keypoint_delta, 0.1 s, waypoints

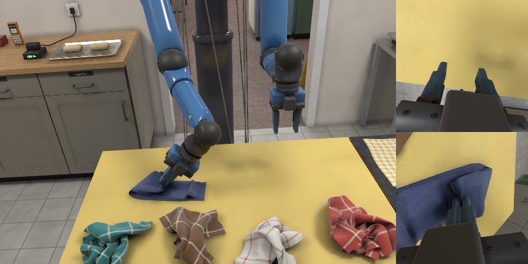R -154 710 843, -64 77 6, -77 -64 8, 4. L 226 596 922, 0 100 -8, -100 0 1, 50. Base. Camera 1547, -4 54 84, 100 7 0

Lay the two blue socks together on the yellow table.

R509500493498497507505503510 L500500500 B500500501
